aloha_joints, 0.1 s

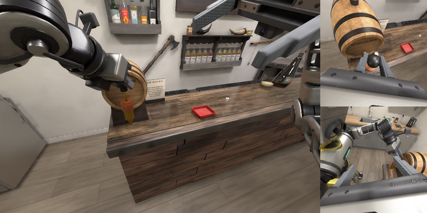R joints 76 57 -12 115 -42 89 -28, 271 -166 354, 2 89 -45, 94 14 32, 110. L joints 103 28 -71 116 -111 82 60, 454 -9 230, 66 -37 -66, -50 -87 -1, 32. Torso joints 427. Base. Head -17 33. Camera 125 -26 350, 80 -24 -54, -29 -96 0
[1.799, 0.481, -1.245, 2.020, -1.941, 1.436, 1.044, 0.29, 1.328, 0.992, -0.202, 2.014, -0.733, 1.556, -0.489, 1.00, 0.427, 0.000, 0.000, 0.000, -0.291, 0.575]

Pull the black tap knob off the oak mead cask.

[1.801, 0.522, -1.227, 2.050, -1.918, 1.442, 1.032, 0.21, 1.354, 1.004, -0.220, 2.034, -0.746, 1.537, -0.434, 0.64, 0.427, 0.000, 0.000, 0.000, -0.290, 0.574]
